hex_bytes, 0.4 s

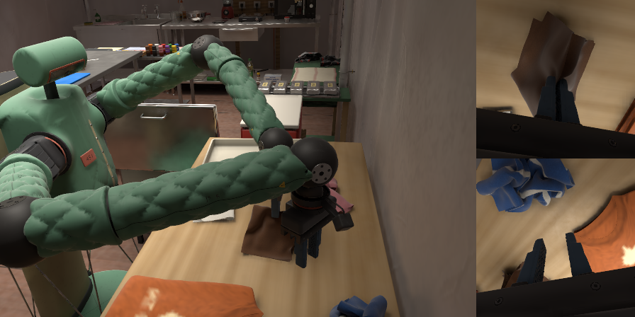R 113 523 589, 0 100 0, -72 0 -70, 28. L 78 632 895, 0 100 -1, -26 -1 -97, 3. Base. Camera 746, -2 46 89, 100 4 0

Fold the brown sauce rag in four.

800800800800800800BDE8068185F18057FD8A3FFF800800800
